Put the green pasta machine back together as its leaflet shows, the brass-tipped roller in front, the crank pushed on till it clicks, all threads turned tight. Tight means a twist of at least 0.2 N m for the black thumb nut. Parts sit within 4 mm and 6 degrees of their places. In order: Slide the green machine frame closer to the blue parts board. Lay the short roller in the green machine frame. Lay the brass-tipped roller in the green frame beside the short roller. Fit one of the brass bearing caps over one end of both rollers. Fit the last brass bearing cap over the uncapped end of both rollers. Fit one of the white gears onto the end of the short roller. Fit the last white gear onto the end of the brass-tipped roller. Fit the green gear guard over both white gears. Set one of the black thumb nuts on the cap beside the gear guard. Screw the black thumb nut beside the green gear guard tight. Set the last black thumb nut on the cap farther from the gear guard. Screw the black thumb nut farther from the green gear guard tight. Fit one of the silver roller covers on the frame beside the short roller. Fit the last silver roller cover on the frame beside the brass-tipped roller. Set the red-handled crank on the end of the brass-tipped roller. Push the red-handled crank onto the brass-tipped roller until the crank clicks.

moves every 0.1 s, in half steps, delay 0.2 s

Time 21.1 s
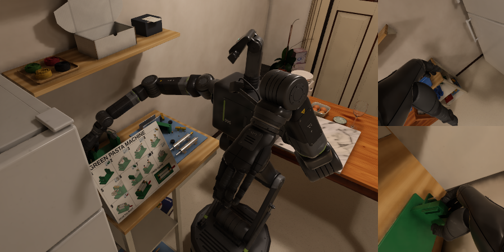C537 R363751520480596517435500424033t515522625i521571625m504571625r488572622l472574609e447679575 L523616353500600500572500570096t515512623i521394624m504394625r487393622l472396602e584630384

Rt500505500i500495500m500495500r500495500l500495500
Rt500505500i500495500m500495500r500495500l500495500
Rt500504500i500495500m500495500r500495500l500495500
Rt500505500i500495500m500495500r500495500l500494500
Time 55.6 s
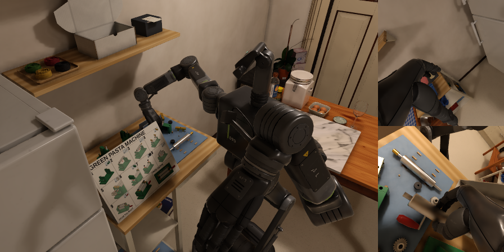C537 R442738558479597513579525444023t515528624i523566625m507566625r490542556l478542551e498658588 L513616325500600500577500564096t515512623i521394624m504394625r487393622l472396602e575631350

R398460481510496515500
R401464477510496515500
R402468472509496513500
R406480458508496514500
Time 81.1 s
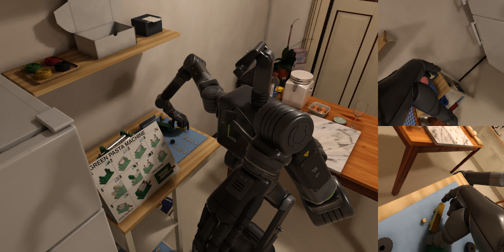C537 R481763592500600500598500481052t515501625i515593626m506544574r490540566l479539560e503656589 L513616325500600500577500564096t515512623i521394624m504394625r487393622l472396602e575631350

Rt500510500i501490500m500500498r500500498l500500498
Rt501519499i502481499m500500497r500500497
Rt501523498i502478498m500500497l501500497
R499496498t502524497i502476497m500500497r500500497
R499490498m500500497r500500497l501501497
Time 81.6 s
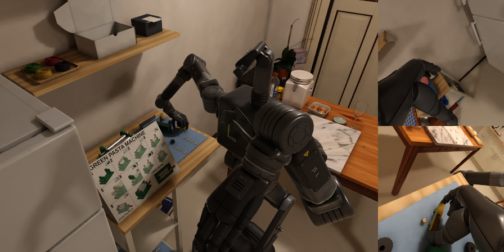C537 R481763592500600500598500481042t515508625i515585626m506544572r490540564l479539558e503656589 L513616325500600500577500564096t515512623i521394624m504394625r487393622l472396602e575631350

R501482497m500500497r500500497
R501474497t501523497m500500497r500500497l500500498
R501468497m500500497r500500497l500500498
R501462497
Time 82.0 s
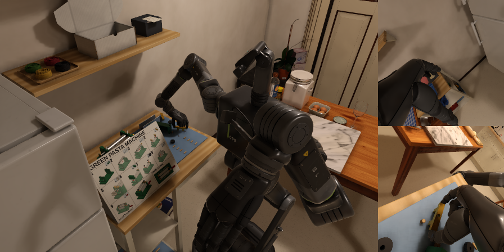C537 R481761592500600500598500481041t516508624i515585626m506544568r490540560l479540555e504655589 L513616325500600500577500564096t515512623i521394624m504394625r487393622l472396602e575631350

R501462497m501500497r500501498l500501498
R499474498
hold
Rm500501499r499501499l500501499
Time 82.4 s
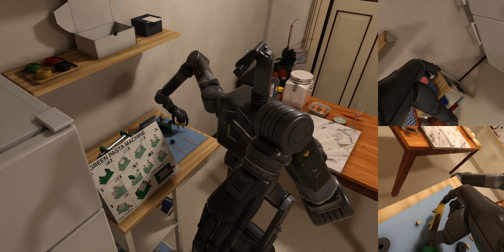C537 R481754592500600500598500481041t515508624i515585626m506544564r491541558l479540552e507652590 L513616325500600500577500564096t515512623i521394624m504394625r487393622l472396602e575631350

hold
hold
R491480489500506500500r500501499e510500501
R480462481500514500500
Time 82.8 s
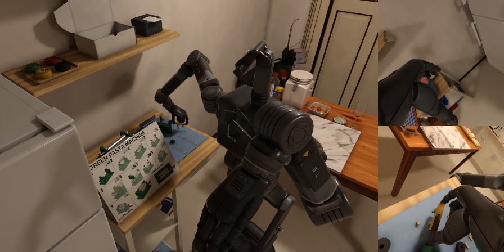C537 R481754592500600500598500481042t515508624i515585626m507545563r490542557l478542551e508651590 L513616325500600500577500564096t515512623i521394624m504394625r487393622l472396602e575631350

R469448474500526500500
R462444468502534499500
R456444465502540499500
R456446465500542500500
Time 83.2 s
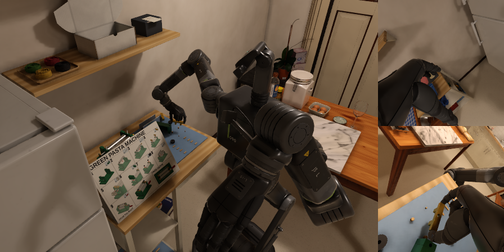C537 R477747588500600500595500469042t515508624i515585626m507545563r490542556l478542551e509651590 L513616325500600500577500564096t515512623i521394624m504394625r487393622l472396602e575631350

R458450466500542500500
R459452468501542502500
R460456469501542502500
R463456470500542500500
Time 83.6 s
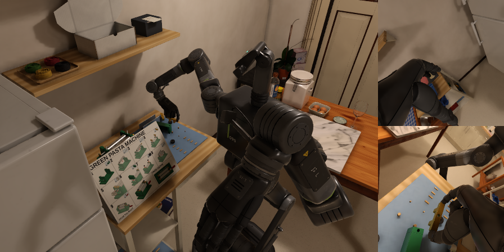C537 R468737582501600501583500444042t515508624i515585626m507545563r490542556l478542551e509650590 L513616325500600500577500564096t515512623i521394624m504394625r487393622l472396602e575631350

R463460470500542500500
R461466471500542500500
R458472473500542500500
R456476474500542500500
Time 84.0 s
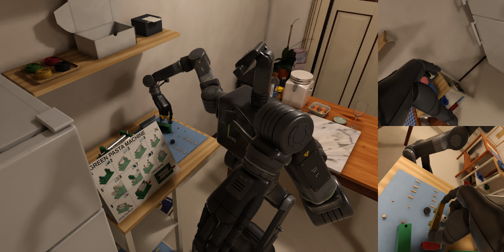C537 R460729576501600501563500422042t515508624i515585626m507545563r490542556l478542551e510649590 L513616325500600500577500564096t515512623i521394624m504394625r487393622l472396602e575631350

R454482475500542500500
R453488478499540503500
R452492479501540502500
R452496479501542502500
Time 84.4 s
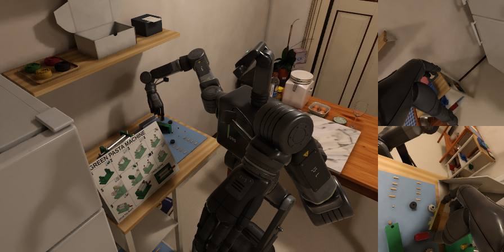C537 R451725572501600501538500407042t515508624i515585626m507545563r490542556l478542551e509649590 L513616325500600500577500564096t515512623i521394624m504394625r487393622l472396602e575631350

R452496479500542500500
R450496480500542500500
R450496480501542502500
R453498480501542502500
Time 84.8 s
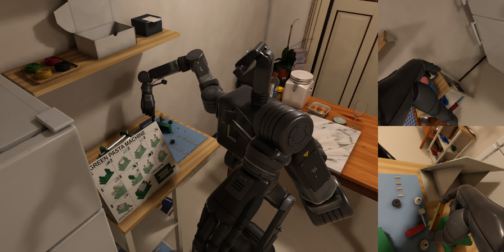C537 R442724568501600500510500401042t515508624i515585626m507545563r490542556l478542551e507650589 L513616325500600500577500564096t515512623i521394624m504394625r487393622l472396602e575631350

R454498479501540502500
R453498480500540500500
R452496479501542502500
R453496480501542502500
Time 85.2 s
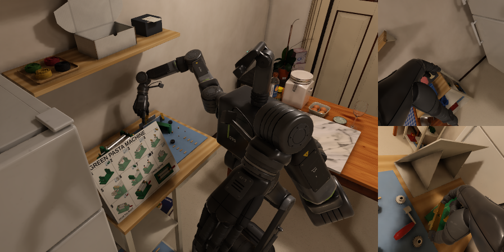C537 R432725564501600500482501402042t515508624i515585626m507545563r490542556l478542551e504650589 L513616325500600500577500564096t515512623i521394624m504394625r487393622l472396602e575631350

R454496479501542502500
R453498480498542501500
R453498480500542500500
R453498480501542502500
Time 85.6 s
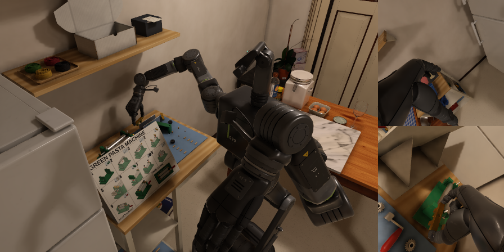C537 R422724561501600500454501411042t515508624i515585626m507545563r490542556l478542551e502649588 L513616325500600500577500564096t515512623i521394624m504394625r487393622l472396602e575631350

R454496479501540502500
R454496479501540502500
R452496479501542502500
R452496479501542502500
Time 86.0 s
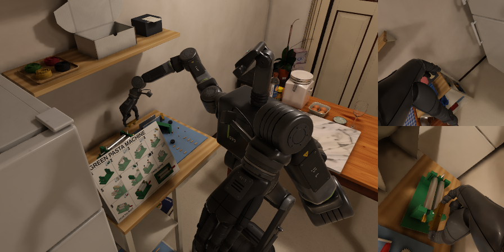C537 R413725557501600500431501428042t515508624i515585626m507545563r490542556l478542551e498647587 L513616325500600500577500564096t515512623i521394624m504394625r487393622l472396602e575631350

R451496481500542500500t502523497r500501500
R451496481500542500500
R450496480500542500500
R451498477501542502500e446466461
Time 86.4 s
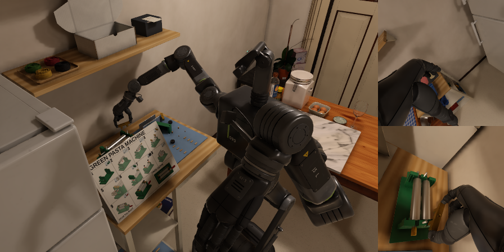C537 R403725553501600500413501451042t516508624i515585626m507545563r490543556l478542551e491643583 L513616325500600500577500564096t515512623i521394624m504394625r487393622l472396602e575631350

R451498477501542502500e444466456
R451498474500542500500
R456496470498542501500
R463496466500544500500
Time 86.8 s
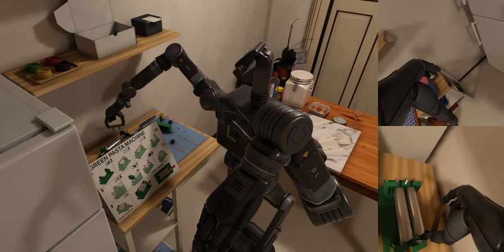C537 R393725549501600500403501477042t516508624i515585626m507545563r490543556l478542551e481637576 L513616325500600500577500564096t515512623i521394624m504394625r487393622l472396602e575631350

R475496459501542502500
R483496452501542502500
R490496441499542503500
R497496437501542502500
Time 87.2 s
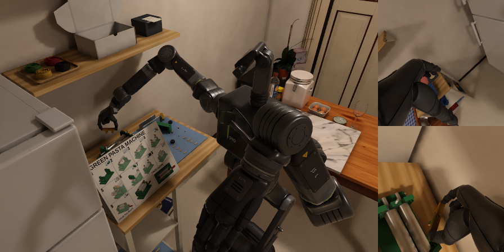C537 R386725542501600500400501505042t516508624i515585626m507545563r490543556l478542551e473636570 L513616325500600500577500564096t515512623i521394624m504394625r487393622l472396602e575631350

R503498439501538502500
R505500447500532500500
R505502456500530500500e494670497
R506514458500532500500e488682470
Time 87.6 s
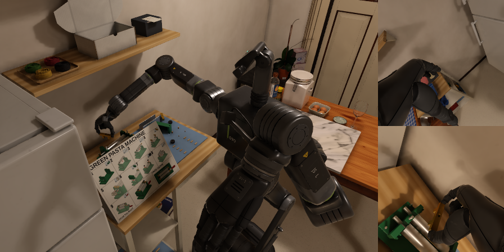C537 R385725530500600500405500532042t516508624i515585626m507545563r490543556l478542551e468649569 L513616324500600500577500564096t515512623i521394624m504394625r487393622l472396602e575631350

R505524451500532500500
R505530459500522500500
R504526475
R504516491
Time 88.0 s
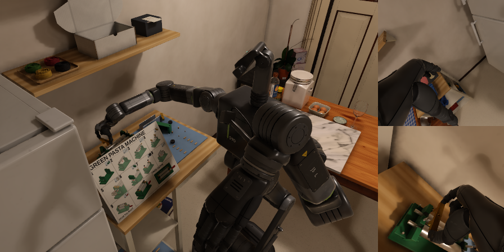C537 R386729522501600499414501552042t516508624i515585626m507545563r490543556l478542551e466681565 L513616325500600500577500564096t515512623i521394624m504394625r487393622l472396602e575631350

hold
hold
hold
R504496498
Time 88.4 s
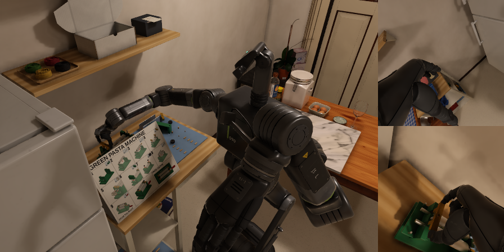C537 R386732519500600499415501553042t516508624i515585626m507545563r490543556l478542551e465686562 L513616324500600500577500564096t515512623i521394624m504394625r487393622l472396602e575631350

R504498498501500502500
R503502501502500504500
R502506504
R502508504
R503508501501500502500
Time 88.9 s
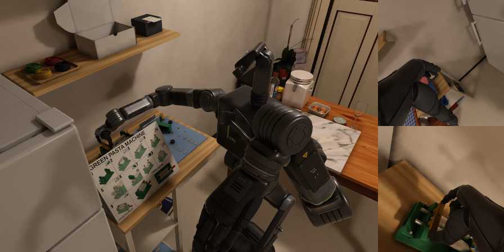C537 R386733520499600500415500553042t516508624i515585626m507545563r490543556l478542551e465686562 L513616324500600500577500564096t515512623i521394624m504394625r487393622l472396602e575631350

R504508498
R504508498
R503508501
R503508501
